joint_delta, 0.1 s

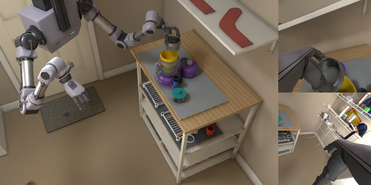R joints 33 37 127 -138 115 -156, 449 -261 365, 0 0 -100, 100 0 0, 96, tips 15 -12 123, 26 105 124, 5 106 125, -16 106 122, -40 102 103. L joints 37 16 100 -19 -109 66, 564 453 339, 29 -4 -96, -21 -98 -3, 87, tips 15 3 125, 25 -98 125, 5 -98 125, -12 -43 56, -28 -40 51. Torso joints 613. Base. Camera 1282 -801 1464, -42 51 -75, 80 59 -4

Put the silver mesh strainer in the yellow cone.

R499500500501499501500 L498437490428506503485t501477501i499513502m500511500r500500500l500501501 B500500500
